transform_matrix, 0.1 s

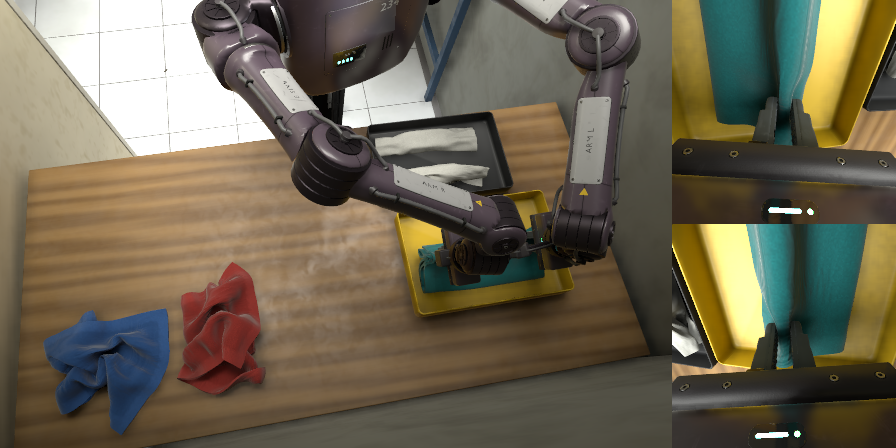R 507 33 73, -25 7 -96, 93 -26 -26, 13. L 557 211 72, -26 7 -96, -93 26 27, 14. Base. Camera 626 -318 1012, -28 17 -94, 43 90 3
right matrix: 0.272 0.928 -0.254 0.507 0.962 -0.262 0.074 0.033 0.002 -0.265 -0.964 0.073; gripper: 0.013
left matrix: -0.271 -0.927 -0.259 0.557 -0.963 0.261 0.071 0.211 0.001 0.268 -0.963 0.072; gripper: 0.014
base: 0.000 0.000 0.000

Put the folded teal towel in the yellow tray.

right matrix: 0.272 0.909 -0.315 0.495 0.962 -0.258 0.085 0.036 -0.004 -0.326 -0.945 0.067; gripper: 0.010
left matrix: -0.271 -0.909 -0.315 0.545 -0.963 0.256 0.089 0.214 0.000 0.328 -0.945 0.066; gripper: 0.010
